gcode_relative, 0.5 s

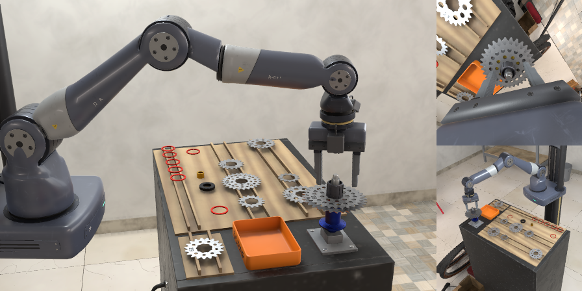R 712 -34 150, 6 1 -100, 97 -26 6, 62. Base. Camera 508 -1065 624, -4 93 -36, 100 4 -1

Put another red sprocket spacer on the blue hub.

G91 G1 X-16.6 Y12.9 Z29.8 A0.0 B0.0 C1.5 S55.6
